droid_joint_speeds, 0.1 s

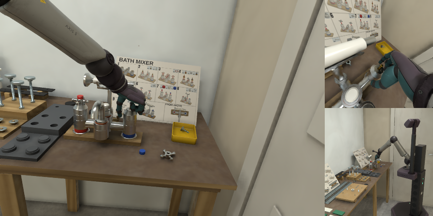R joints -34 36 -40 98 -2 17 60, 642 -11 115, 22 15 -96, 68 -73 4, 42, tips 15 8 124, 15 85 125, 6 44 69, -10 41 62, -21 40 56. Torso joints 604. Base. Camera 35 -284 407, 90 23 -36, 29 -95 12

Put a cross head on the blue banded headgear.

[-0.06, -0.30, -0.09, -0.13, -0.08, 0.37, -0.10, 0.57, 0.000, 0.000, 0.000, 0.000, 0.000, 0.000, 0.000, 0.000, 0.000, 0.000, 0.000, 0.000, 0.000, 0.000, 0.000, 0.001, 0.000, 0.000, 0.00]
